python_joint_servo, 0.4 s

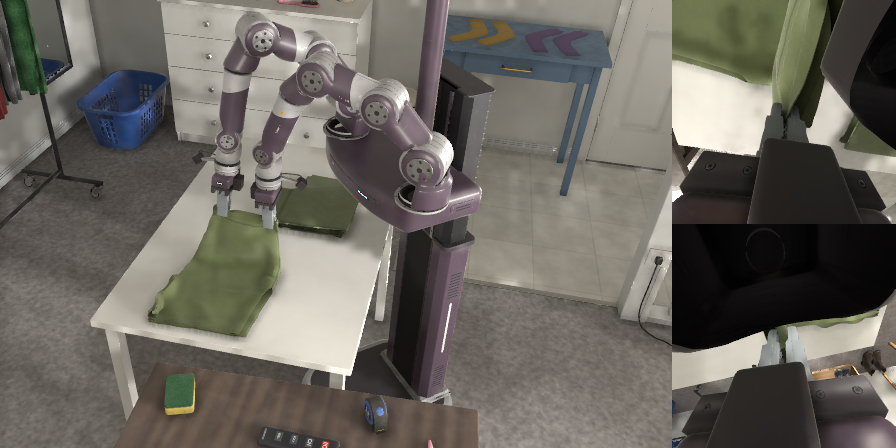R joints 5 38 16 115 23 4 -168, 423 -213 195, 13 1 -99, 64 76 10, 11. L joints -50 44 19 93 -1 23 11, 325 -128 181, 1 -1 -100, -64 -77 0, 8. Torso joints 843. Base. Camera 885 1258 1264, -39 -71 -59, -89 46 3
right.servo_j([0.081, 0.662, 0.278, 2.010, 0.407, 0.062, -2.926])
right.gripper.move(0.011)
left.servo_j([-0.879, 0.775, 0.333, 1.624, -0.011, 0.399, 0.196])
left.gripper.move(0.008)
torso.move(0.843)
base.move(0.000, 0.000, 0.000)

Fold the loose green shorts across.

right.servo_j([0.094, 0.627, 0.334, 1.991, 0.438, 0.061, -2.970])
right.gripper.move(0.006)
left.servo_j([-0.891, 0.775, 0.332, 1.622, -0.008, 0.402, 0.205])
left.gripper.move(0.005)
base.move(0.005, 0.004, 0.000)
